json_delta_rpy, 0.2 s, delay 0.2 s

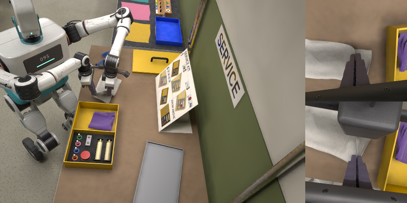R 325 146 54, 10 14 -98, 68 -74 -4, 2. L 383 208 46, -8 -2 -100, 67 -74 -4, 2. Base. Camera 1080 -416 1131, -34 54 -77, 75 65 13

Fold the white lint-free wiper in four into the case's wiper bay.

{"right": {"position": {"x": 0.9, "y": -0.7, "z": -5.3}, "rotation": {"roll": 0.5, "pitch": 0.5, "yaw": 0.0}, "grip": 0.00}, "left": {"position": {"x": 2.3, "y": -0.8, "z": -3.5}, "rotation": {"roll": 1.9, "pitch": 2.0, "yaw": -0.1}, "grip": 0.00}}
